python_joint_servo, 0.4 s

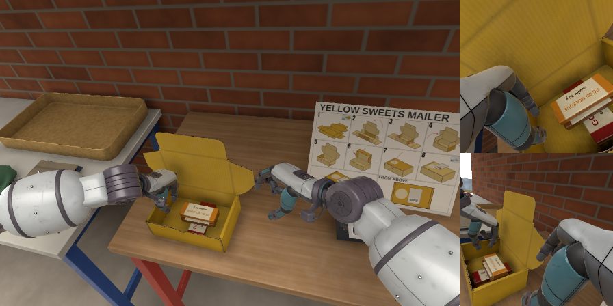R joints 80 50 -63 104 92 -36 3, 726 -53 186, -5 53 -85, 73 60 33, 42, tips 22 16 153, 21 102 155, 8 54 93. L joints 86 58 -77 114 39 -69 61, 713 258 85, -1 7 -100, -100 -1 1, 10, tips 21 -37 154, 23 -81 155, 9 -54 93. Torso joints 472. Base. Camera 264 -197 835, 65 31 -69, 32 -94 -12
right.servo_j([1.396, 0.876, -1.107, 1.816, 1.605, -0.627, 0.049])
right.gripper.move(0.042)
right.move_thumb(0.022, 0.016, 0.153)
right.move_index(0.021, 0.102, 0.155)
right.move_middle(0.008, 0.054, 0.093)
left.servo_j([1.501, 1.017, -1.344, 1.983, 0.677, -1.209, 1.072])
left.gripper.move(0.010)
left.move_thumb(0.021, -0.037, 0.154)
left.move_index(0.023, -0.081, 0.155)
left.move_middle(0.009, -0.054, 0.093)
torso.move(0.472)
base.move(0.000, 0.000, 0.000)

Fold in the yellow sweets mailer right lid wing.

right.servo_j([1.362, 0.871, -1.095, 1.767, 1.507, -0.495, 0.341])
right.gripper.move(0.032)
right.move_thumb(0.022, 0.021, 0.153)
right.move_index(0.021, 0.094, 0.155)
left.servo_j([1.449, 0.998, -1.391, 1.936, 0.591, -1.137, 1.114])
left.move_thumb(0.022, -0.037, 0.154)
